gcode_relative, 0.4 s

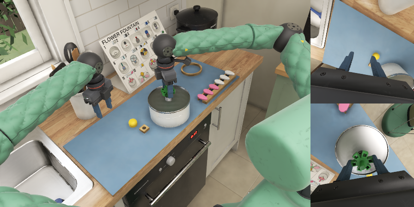R 674 7 149, 1 0 -100, -99 14 -1, 58. L 684 281 160, 0 0 -100, 56 -83 0, 50. Camera -57 337 799, 70 -26 -67, -42 -90 -10

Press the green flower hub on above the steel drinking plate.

T1 G91 G1 X1.7 Y0.0 Z8.3 A0.0 B0.0 C0.0 S48.3
T2 G91 G1 X1.5 Y0.2 Z-1.0
